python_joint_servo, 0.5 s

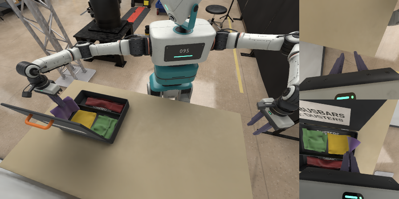R joints 119 103 -100 75 -101 106 -7, 252 -704 162, -1 0 -100, -37 -93 1, 4. L joints 113 49 -117 90 105 -82 -53, 505 303 152, 0 0 -100, -100 -1 0, 40. Torso joints 395. Base. Camera 746 -230 780, -61 4 -79, 10 99 -2
right.servo_j([2.069, 1.791, -1.743, 1.315, -1.768, 1.853, -0.120])
right.gripper.move(0.004)
left.servo_j([1.981, 0.853, -2.033, 1.567, 1.835, -1.430, -0.928])
left.gripper.move(0.040)
torso.move(0.395)
base.move(0.000, 0.000, 0.000)

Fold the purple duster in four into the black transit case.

right.servo_j([2.067, 1.794, -1.745, 1.317, -1.767, 1.848, -0.118])
right.gripper.move(0.000)
